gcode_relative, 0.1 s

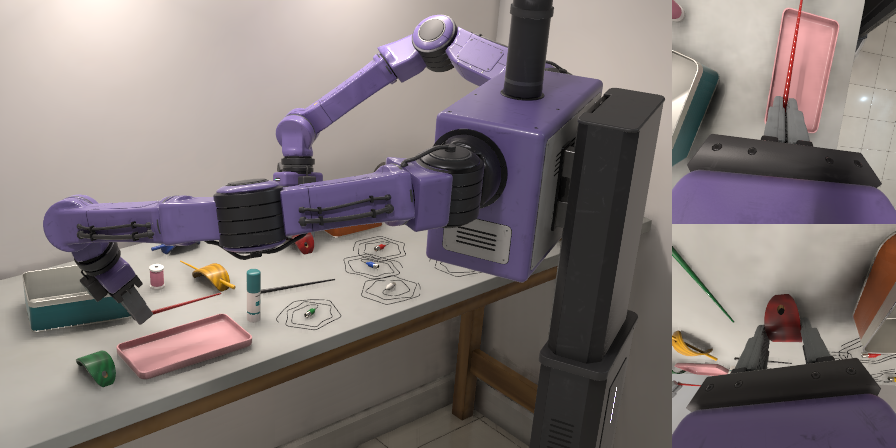R 530 -126 31, -21 33 -92, -49 -85 -19, 45. L 538 373 79, -21 -42 -88, -90 43 1, 7. Base. Camera -405 1490 896, 42 -81 -41, -88 -48 3

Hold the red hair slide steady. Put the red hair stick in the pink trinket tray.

T1 G91 G1 X0.0 Y0.0 Z0.0 A0.0 B0.0 C0.0 S37.2
T2 G91 G1 X-0.1 Y0.4 Z-0.2 A0.0 B0.0 C0.0 S0.4
